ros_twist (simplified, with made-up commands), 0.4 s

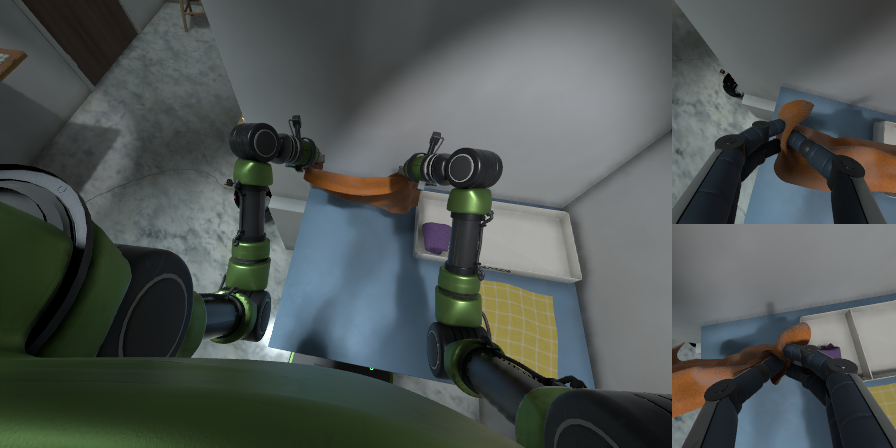R 591 -69 319, 50 0 -87, 0 -100 0, 0, tips 0 -8 144, 12 8 146, -12 7 146. L 563 226 319, 49 10 -87, 24 -97 2, 2, tips 0 12 146, 12 -7 148, -12 -8 146. Base. Head 15 63. Camera 95 17 941, 44 12 -89, 26 -97 0

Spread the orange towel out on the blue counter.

right_twist: {linear: {x: 0.000, y: -0.002, z: -0.001}, angular: {x: 0.00, y: 0.00, z: 0.00}}
right_gripper: {position: 0.000}
right_thumb: {thumb_x: 0.000, thumb_y: 0.000, thumb_z: 0.000}
right_index: {index_x: 0.000, index_y: 0.000, index_z: 0.000}
right_middle: {middle_x: 0.000, middle_y: 0.000, middle_z: 0.000}
left_twist: {linear: {x: 0.000, y: 0.001, z: 0.001}, angular: {x: 0.00, y: 0.01, z: 0.02}}
left_gripper: {position: 0.000}
left_thumb: {thumb_x: 0.000, thumb_y: 0.000, thumb_z: 0.000}
left_index: {index_x: 0.000, index_y: 0.000, index_z: 0.000}
left_middle: {middle_x: 0.000, middle_y: 0.000, middle_z: 0.000}
cmd_vel: {linear: {x: 0.000, y: 0.000}, angular: {z: 0.000}}
head: {pan: 0.00, tilt: 0.00}
